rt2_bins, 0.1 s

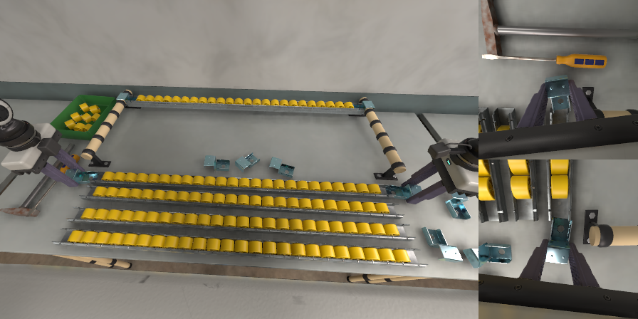R 409 -487 21, 1 0 -100, 99 -16 1, 40. L 413 528 21, 1 1 -100, 99 16 1, 40. Base. Head 3 54. Camera 142 4 525, 58 3 -81, 5 -100 0

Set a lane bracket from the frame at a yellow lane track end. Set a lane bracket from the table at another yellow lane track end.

0 126 128 128 128 128 128 253 126 128 128 128 128 128 254 128 128 128 128 128
